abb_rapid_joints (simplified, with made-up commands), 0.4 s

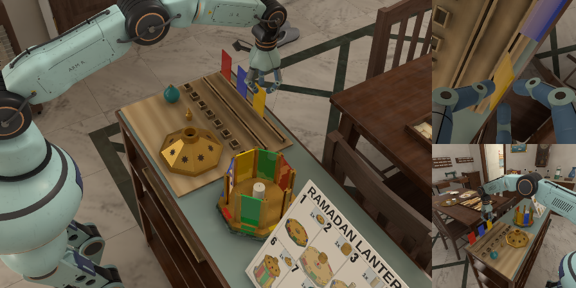R joints 3 60 46 0 70 -4, 677 -42 126, -1 0 -100, 100 1 -1, 26, tips 0 -21 147, 18 11 147, -19 11 146. Torso joints 310. Base. Camera 29 -915 1052, 33 59 -74, 87 -50 -1
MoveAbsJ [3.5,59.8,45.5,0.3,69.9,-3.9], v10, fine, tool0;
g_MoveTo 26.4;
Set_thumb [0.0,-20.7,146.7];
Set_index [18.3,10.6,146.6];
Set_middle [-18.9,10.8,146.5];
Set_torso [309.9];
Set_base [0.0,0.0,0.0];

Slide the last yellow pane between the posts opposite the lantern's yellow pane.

MoveAbsJ [3.4,60.3,46.1,0.3,68.7,-3.8], v30, fine, tool0;
g_MoveTo 8.5;
Set_thumb [0.0,-15.5,145.1];
Set_index [12.0,6.9,145.0];
Set_middle [-12.0,6.6,144.0];
Set_base [0.0,-0.2,0.0];
